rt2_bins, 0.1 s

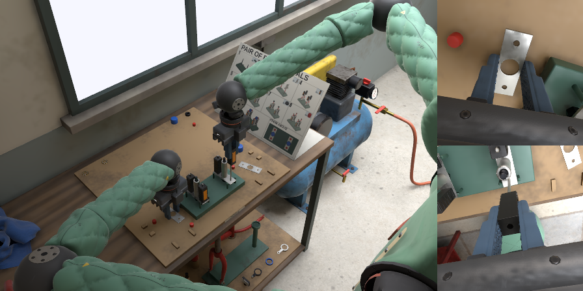R 698 -169 181, -1 0 -100, -6 -100 0, 19. L 767 35 24, 0 0 -100, 2 -100 0, 27. Camera 86 550 1050, 51 -55 -66, -74 -67 -1

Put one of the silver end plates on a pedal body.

0 129 128 127 129 127 130 254 128 128 128 128 128 128 255
